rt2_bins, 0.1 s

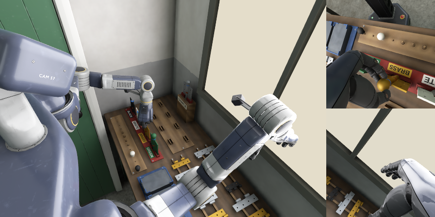R 581 -198 1259, 0 0 -100, 100 0 0, 96, tips 15 -12 123, 21 106 124, 4 106 125, -13 107 122, -28 104 102. L 453 352 988, 29 28 -91, 66 63 40, 20, tips 16 -28 124, 24 -63 125, 6 -64 125, -10 -43 56, -22 -42 51. Base. Camera 111 -338 1749, 42 63 -66, 83 -55 0

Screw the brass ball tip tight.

0 128 128 128 128 128 128 0 128 128 128 128 128 128 128 128 128 128 128 128 128 128 128 128 127 127 128 128 154 190 128 129 128 128 127 128 128 127 128 128 128 128 128 128 128 128 128 128
